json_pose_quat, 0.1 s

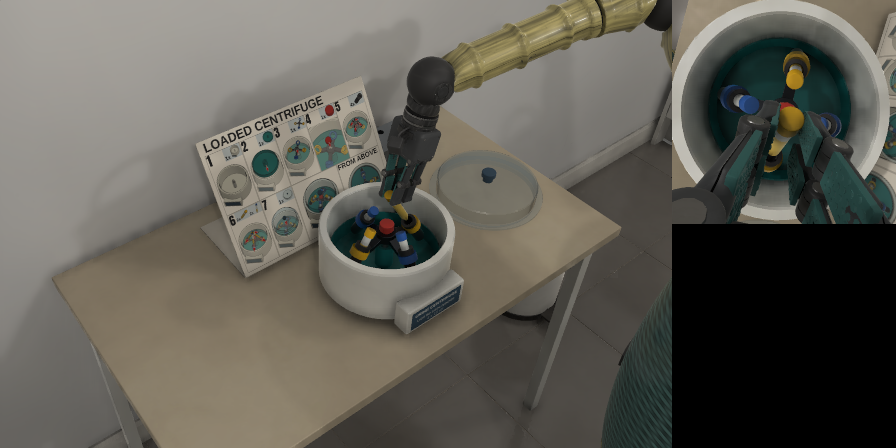R 697 -23 224, 6 25 -97, 98 -21 0, 19. Base. Camera 102 869 1146, 47 -56 -69, -76 -65 1
{"arm": {"position": [0.697, -0.023, 0.224], "rotation": [0.081, -0.771, -0.623, -0.102], "gripper": 0.019}, "base": [0.000, 0.000, 0.000]}

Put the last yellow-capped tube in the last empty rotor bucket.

{"arm": {"position": [0.698, -0.030, 0.215], "rotation": [0.077, -0.772, -0.624, -0.098], "gripper": 0.014}}
